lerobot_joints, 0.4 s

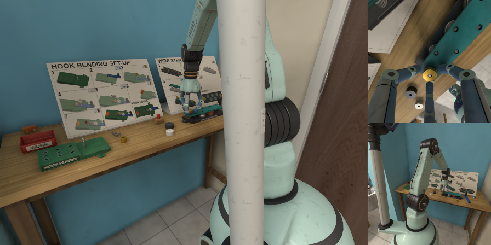R joints 31 12 112 7 46 151, 358 -219 56, 1 -1 -100, -99 10 -1, 41, tips 0 -28 147, 25 15 147, -25 14 147. Torso joints 200. Base. Camera -162 439 364, 59 -70 -41, -76 -65 2
{"j1.pos": 30.7, "j2.pos": 12.3, "j3.pos": 112.3, "j4.pos": 6.8, "j5.pos": 45.7, "j6.pos": 150.8, "grip.pos": 29, "thumb_x.pos": 0.0, "thumb_y.pos": -28.4, "thumb_z.pos": 146.5, "index_x.pos": 24.9, "index_y.pos": 14.6, "index_z.pos": 146.6, "middle_x.pos": -24.8, "middle_y.pos": 14.3, "middle_z.pos": 146.5, "t1.pos": 200.0, "forward.pos": 0.0, "left.pos": 0.0, "turn_left.pos": 0.0}

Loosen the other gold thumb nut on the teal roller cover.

{"j1.pos": 30.7, "j2.pos": 12.4, "j3.pos": 112.3, "j4.pos": 6.9, "j5.pos": 45.6, "j6.pos": 150.4, "grip.pos": 24, "thumb_x.pos": 0.0, "thumb_y.pos": -23.4, "thumb_z.pos": 146.5, "index_x.pos": 20.9, "index_y.pos": 11.6, "index_z.pos": 146.6, "middle_x.pos": -20.8, "middle_y.pos": 12.3, "middle_z.pos": 146.5, "t1.pos": 200.0, "forward.pos": 0.0, "left.pos": 0.0, "turn_left.pos": 0.0}
